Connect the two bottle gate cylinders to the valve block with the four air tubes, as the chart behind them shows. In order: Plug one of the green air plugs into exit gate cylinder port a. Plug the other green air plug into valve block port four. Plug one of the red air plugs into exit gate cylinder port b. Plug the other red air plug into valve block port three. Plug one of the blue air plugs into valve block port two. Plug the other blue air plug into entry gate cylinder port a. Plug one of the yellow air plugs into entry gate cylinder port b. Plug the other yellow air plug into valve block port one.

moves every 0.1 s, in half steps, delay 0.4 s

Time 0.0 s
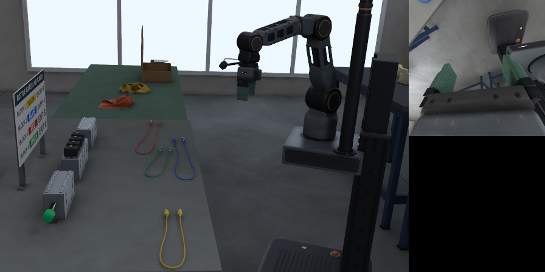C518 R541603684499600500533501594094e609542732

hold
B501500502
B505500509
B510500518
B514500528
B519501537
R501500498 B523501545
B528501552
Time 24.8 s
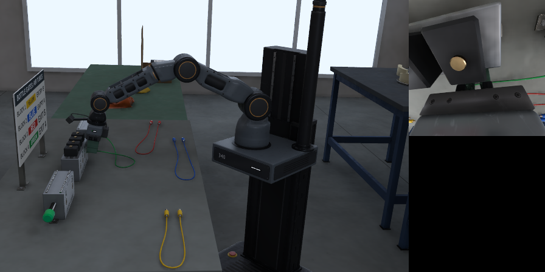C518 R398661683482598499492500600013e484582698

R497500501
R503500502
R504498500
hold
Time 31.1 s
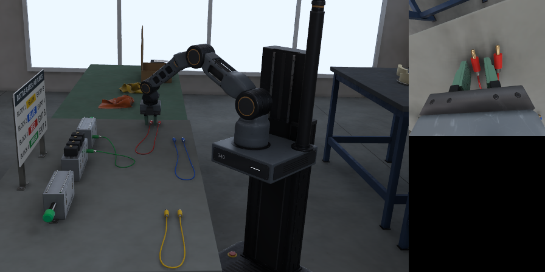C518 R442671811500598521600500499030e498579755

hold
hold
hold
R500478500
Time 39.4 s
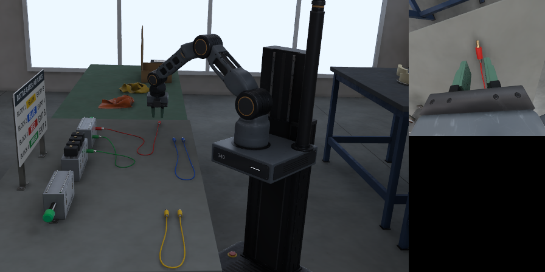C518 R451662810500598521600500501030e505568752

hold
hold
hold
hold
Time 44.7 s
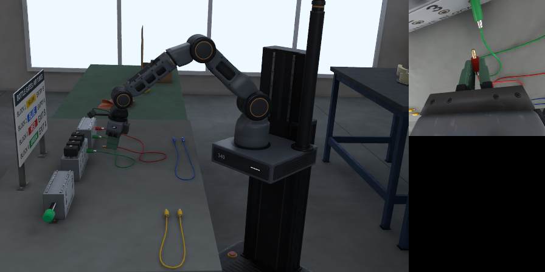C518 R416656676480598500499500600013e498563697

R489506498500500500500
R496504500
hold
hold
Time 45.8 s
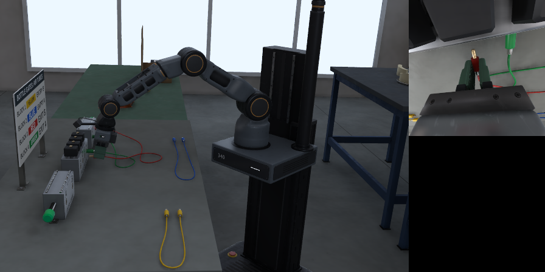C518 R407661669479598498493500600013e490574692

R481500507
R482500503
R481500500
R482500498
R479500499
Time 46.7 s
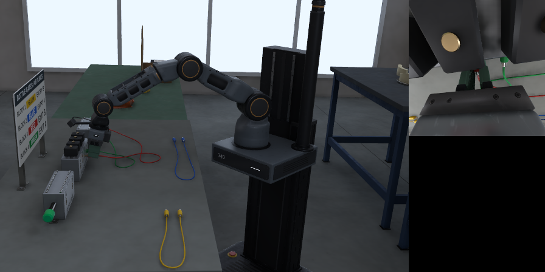C518 R401661671480598498492500600013e486580693

R462500497
R466500497
R475500498
R486500500
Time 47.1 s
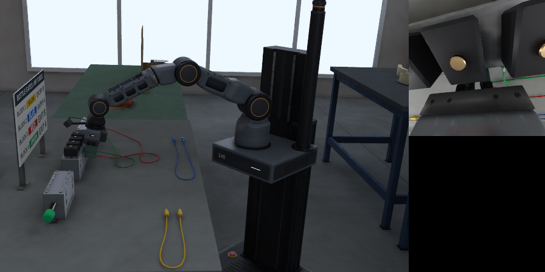C518 R399661671482598499492500600013e484584692

R494500501
R502500501
R503500499
hold
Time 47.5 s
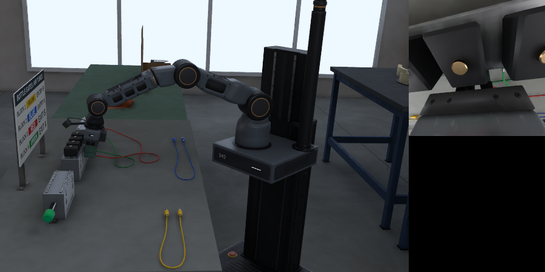C518 R399661671483599499492500600013e483586692

R502498501
hold
R502498501501500503517
hold
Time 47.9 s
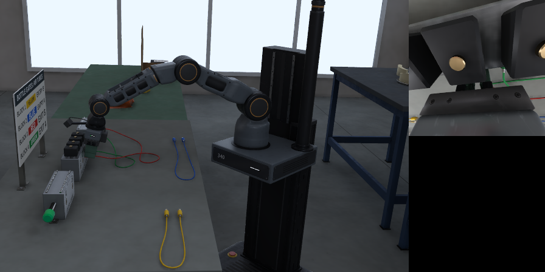C518 R399662671480598498492500600013e485582693

hold
R502498501500500500500
hold
hold
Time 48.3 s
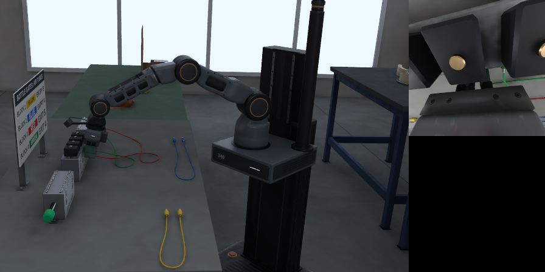C518 R399662671479598498492500600013e485582693

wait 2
R512482500
R527464506500502500500
R547448523500512500500
R565448544500526500500
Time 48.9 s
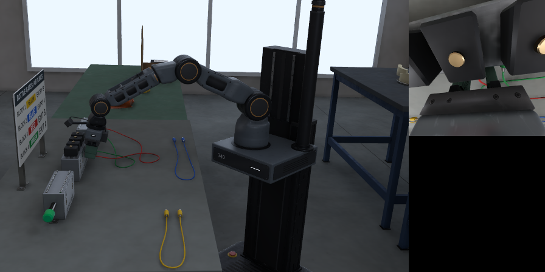C518 R399661671479598498492500600030e485582693

R579464570500540500500
R585484590500550500500
R586498600501556498500
R584504602501558498500
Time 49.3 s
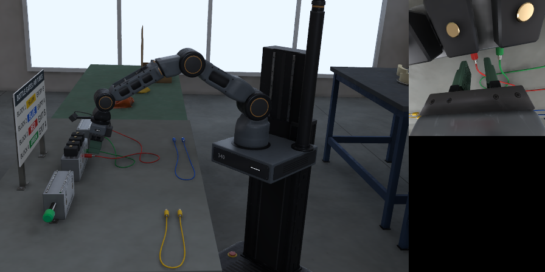C518 R405655673479598499496500600030e490573694

R584508602501558498500
R584508602501558498500
R584508602501556498500
R584508602503556499500
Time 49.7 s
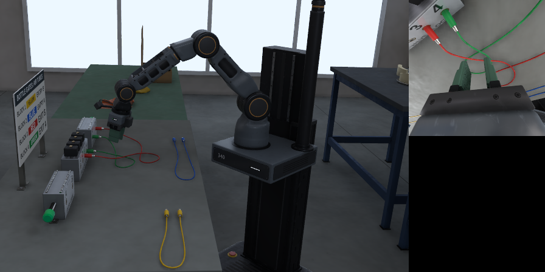C518 R422650690480598506529501596030e503557701

R584508602503558499500
R584508602501558498500
R584510602500558500500
R582514598500556500500
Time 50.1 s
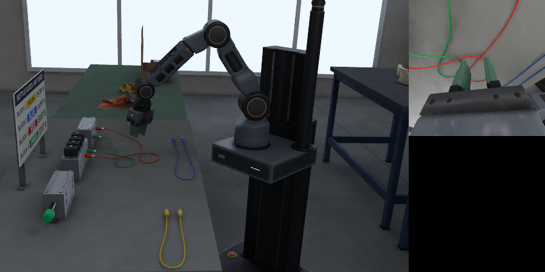C518 R442652714485598514569501572030e515548711

R572524584501550498500
R558532568501540498500
R539536546501526498500
R524532530
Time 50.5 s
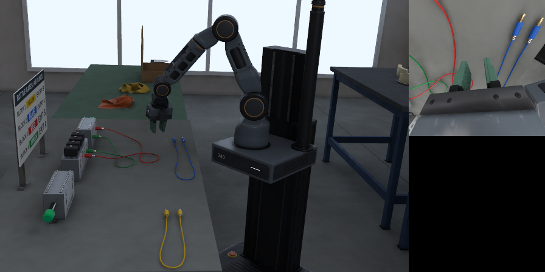C518 R461654735491598519593501538030e523544717

R510520514
R506512506
R501506503
R501502503500502500500
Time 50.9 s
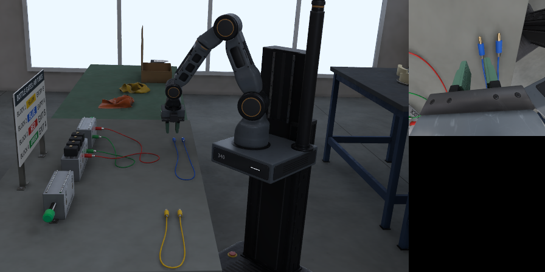C518 R471660747497598520599500515030e523545721

hold
R500500500
hold
hold
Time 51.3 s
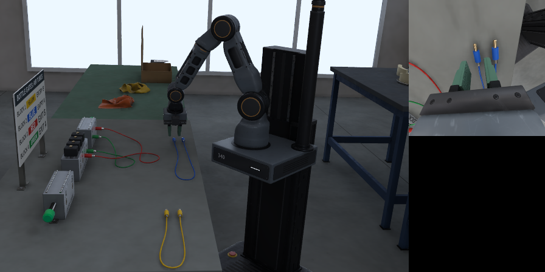C518 R473663749497598520599500514030e521546723

hold
R502512501
R502524501500498500500
R502532501
R500530500
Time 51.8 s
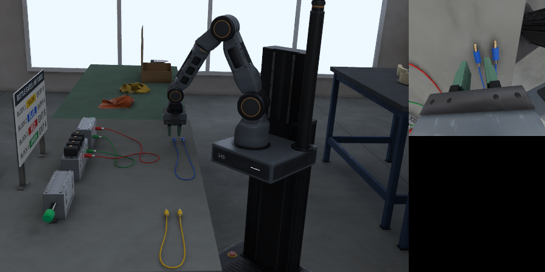C518 R473663749497598520599500513030e521546723

R500524500
R500516500
hold
hold
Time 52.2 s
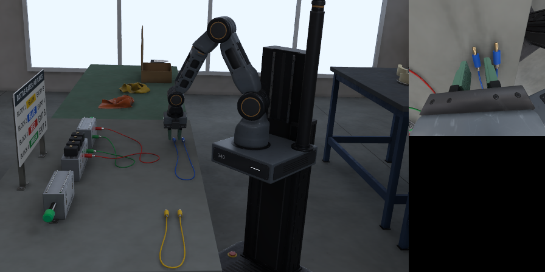C518 R473669749497598520599500514030e516548724

hold
R500500500502500501471
hold
hold
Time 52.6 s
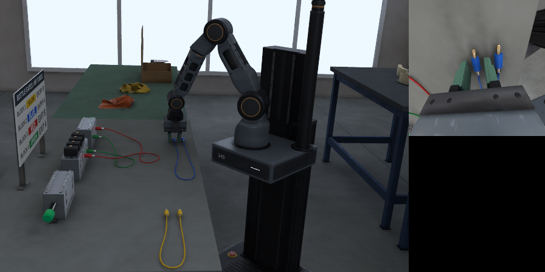C518 R473671749497598520599500514030e515549725

hold
hold
hold
hold
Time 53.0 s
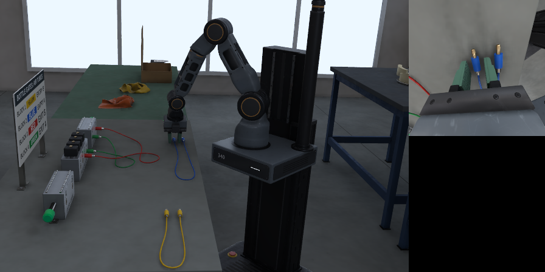C518 R473671749497598521599500514028e515549725

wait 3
R500478500
R498454496498496499500
R489430484498484499500
R478422464500470500500
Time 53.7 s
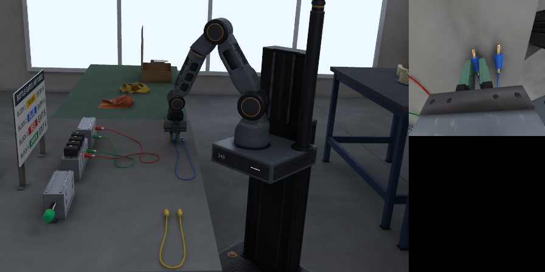C518 R473671749497598521599500514013e515549725

R459436434500458500500
R445460408500452500500
R437484395500452500500
R435498390498452499500
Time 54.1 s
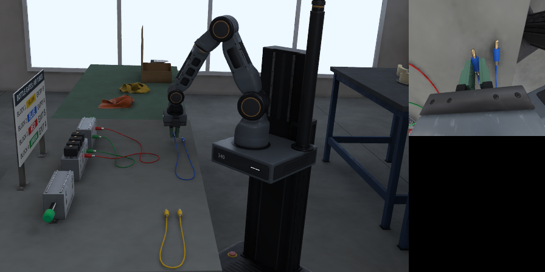C518 R471660747495598520598500522013e525544720

R434504389498450499500
R434504389500450500500
R434504389499450502500
R434504389497450501500
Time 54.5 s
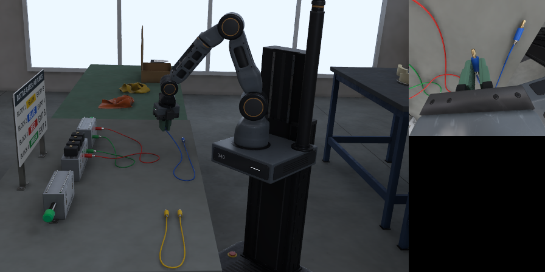C518 R461653730489598519587500549013e525543715

R434504389498450499500
R435504387500450500500
R435504387499450502500
R434506389497450501500
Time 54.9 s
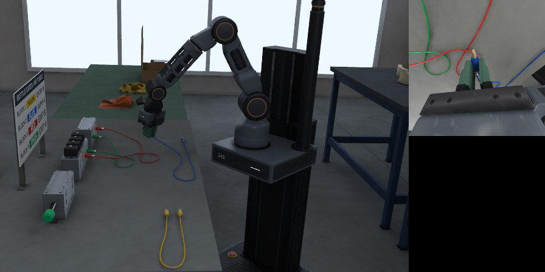C518 R447653707484598514563499577013e517547707

R429512393498450499500
R426518398500452500500
R427526418499462502500
R432530442499474502500
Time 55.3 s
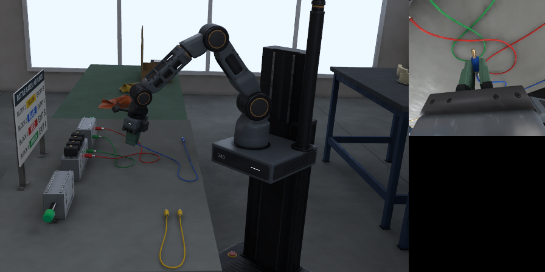C518 R433653683480598507531499595013e508554698

R446530465497486501500
R460524481
R475516494
R487510499
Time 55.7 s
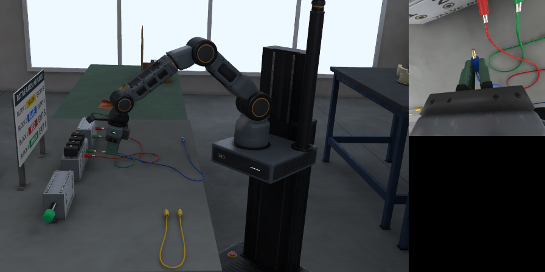C518 R418656662479598500498499600013e497566689

hold
R498502499
hold
hold
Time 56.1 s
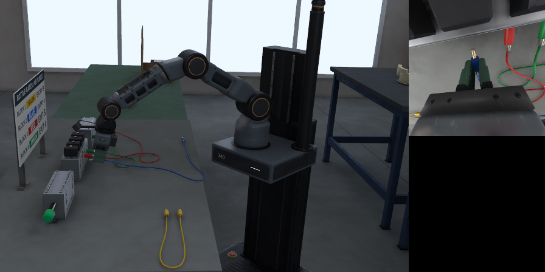C518 R409660657479598498492500600013e491576686

R499500502
hold
hold
hold
R492500505
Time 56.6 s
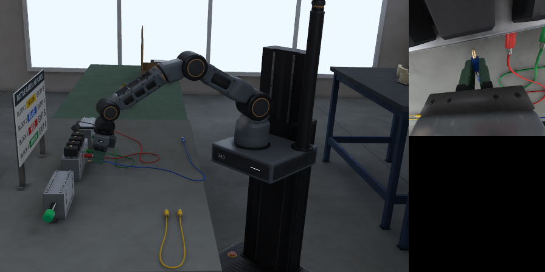C518 R409661657479598498492500600013e490577686

R486500510
R482500510
R481500504
R480500501502500501500
R483502501
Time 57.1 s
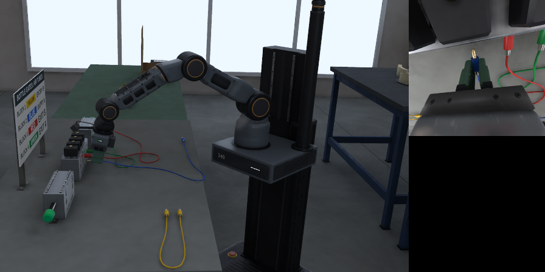C518 R407661657479598498492500600013e490577686

R482500498
R479500499
R477500499
R475500498
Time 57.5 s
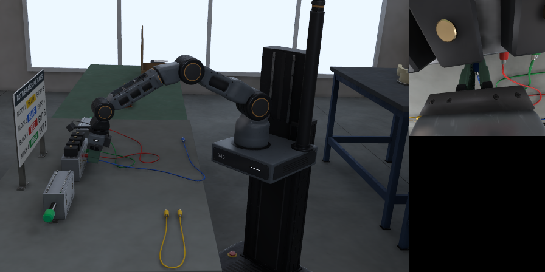C518 R404661659479598499492500600013e488581687

R468500498
R466500497
R464500496
R468500498
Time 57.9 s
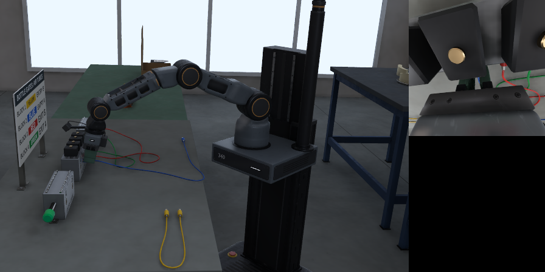C518 R400661658480598499492499600013e485586686

R477500499
R487500501
R496500502
R503498502
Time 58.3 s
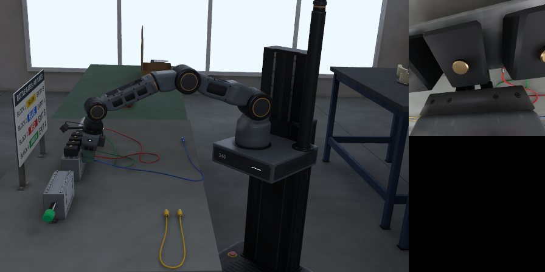C518 R400661658483599500492499600013e484590686

R503498502
R503498502
hold
hold
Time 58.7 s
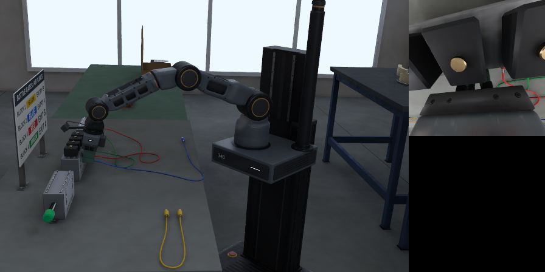C518 R400662658480598499492500600013e485587686

R503498502500500500517
hold
hold
hold
hold
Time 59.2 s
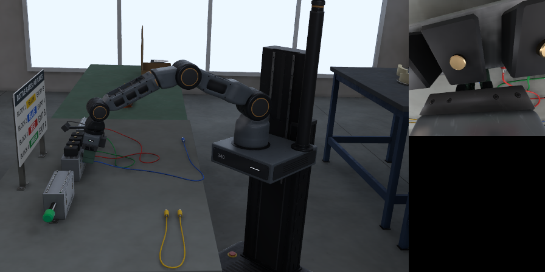C518 R400662658479598499492500600013e485585687

hold
R500500500
hold
hold
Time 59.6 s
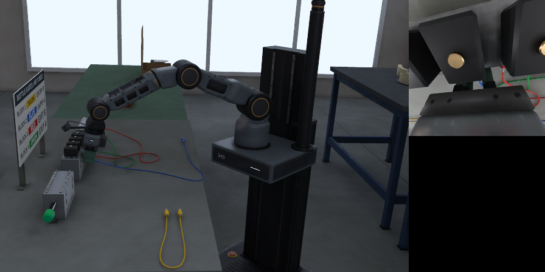C518 R400661658479598498492500600024e486585687

hold
R512500500500500500492
R524502503500500500488
R530506505
R528510504
R516508501
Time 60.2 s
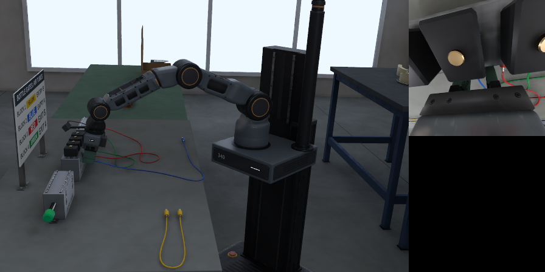C518 R400661658479598499492500600030e486585687

hold
hold
R502500501500500500482
hold
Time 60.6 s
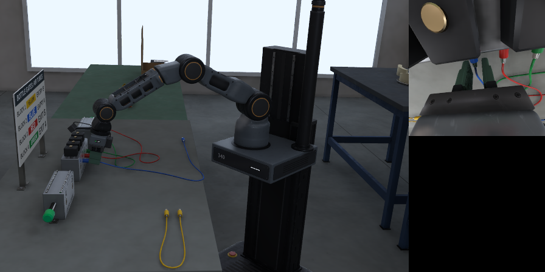C518 R406663659479598498492500600018e489579687

hold
hold
hold
hold
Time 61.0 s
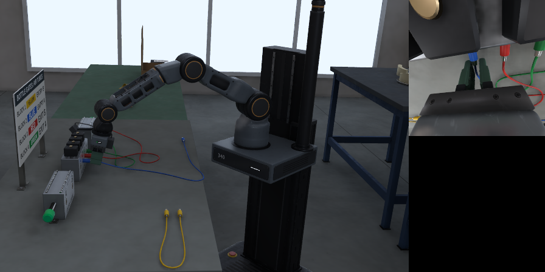C518 R406663659479598498492500600009e489579687

R496500500
R488500500
R482500498
R475502498
R466502497
R458502499
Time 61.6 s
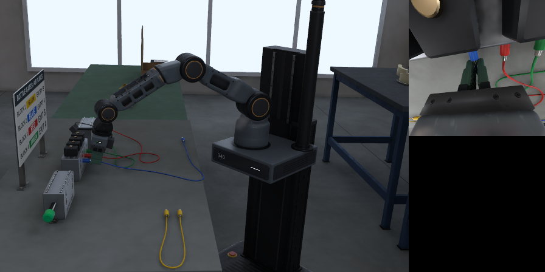C518 R406663659479598498492500600008e489579687

R458502499498502506500
hold
R471502501
R482502503
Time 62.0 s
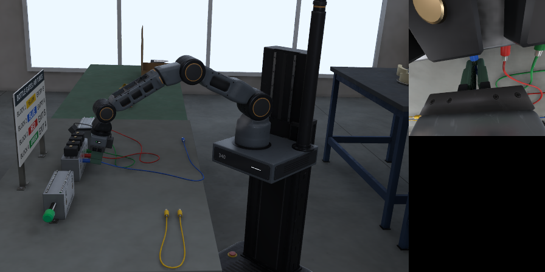C518 R406663659482598499492499600008e487582687

R491502503
R498500503
R499500502
R499500502
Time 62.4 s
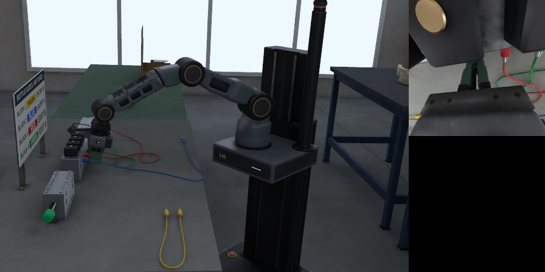C518 R406663659483599499492499600008e487583687

hold
hold
R499500502500500500521
hold
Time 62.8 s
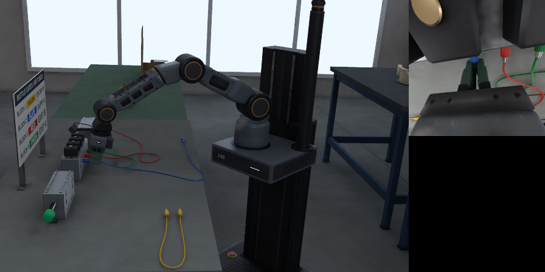C518 R406663659480598498492500600008e488580687

hold
hold
hold
hold
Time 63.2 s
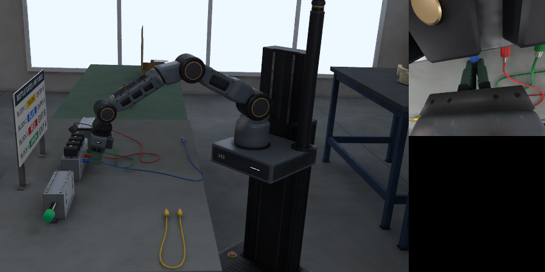C518 R406663659480598498492500600008e488580687

hold
R499500502
hold
hold
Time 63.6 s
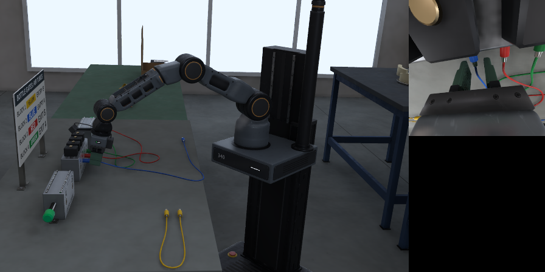C518 R406663659480598498492500600029e488580687

hold
R500480500500500500503
R503458502
R514436516
R528428534500506500500
R548446562500520500500
R567472581502536501500
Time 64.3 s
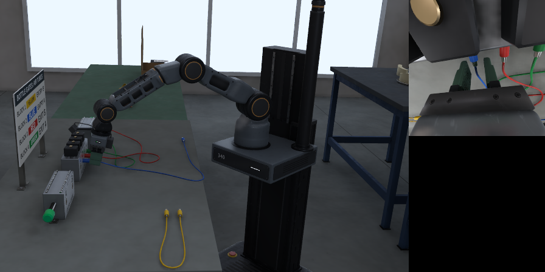C518 R406662659480598498492500600029e489579687

R575494591502546501500
R575504594500548500500
R577510595501550498500
R577510595501550498500
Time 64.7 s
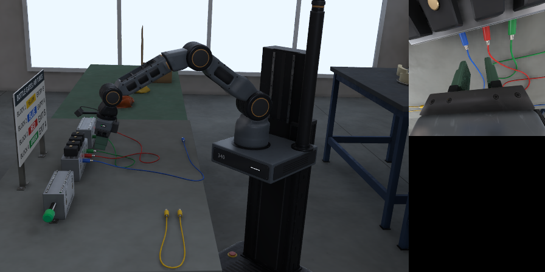C518 R412649666479598500499500600032e496567692

R578508593501550498500
R578508593501550498500
R577508595500550500500
R575510594500550500500
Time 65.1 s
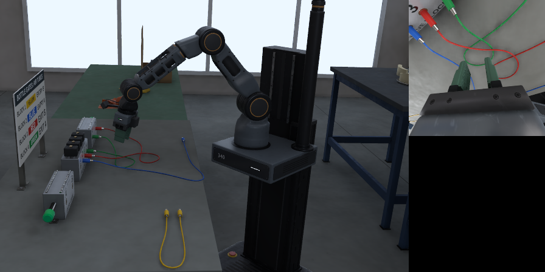C518 R428649686480598507533500595032e507554700

R575510594501550498500
R577508592501550498500
R578508593503550499500
R578510593503550499500
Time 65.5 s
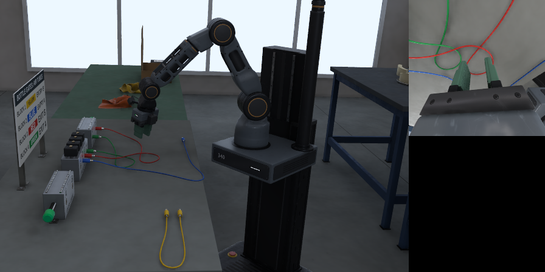C518 R447651708484598514568501574032e519546709

R577512592501550498500
R573516590500548500500
R564526579500536500500
R552534564501522498500
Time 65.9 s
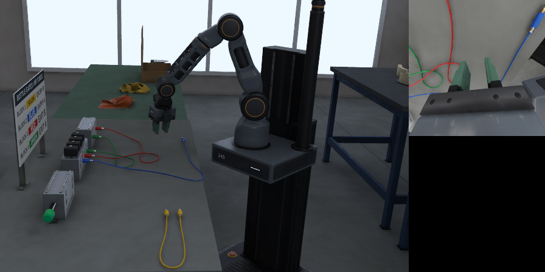C518 R462652725490598518587500549032e526543713

R534534543501512498500
R519528526
R509520513
R503512507
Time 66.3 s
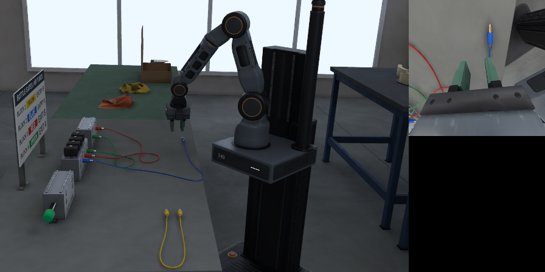C518 R479657745496598520599500516032e530542720

R502506501
R500502500
R500502500
hold
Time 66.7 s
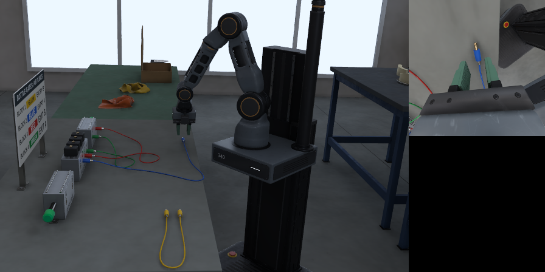C518 R483662750498598520599500513032e527543722

hold
hold
hold
R501510503
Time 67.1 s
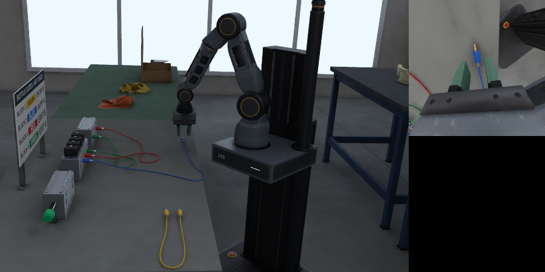C518 R483663750498598520599500513032e527544722

R501524503
R502532501
R500532500
R502524501
R500514500502498501500
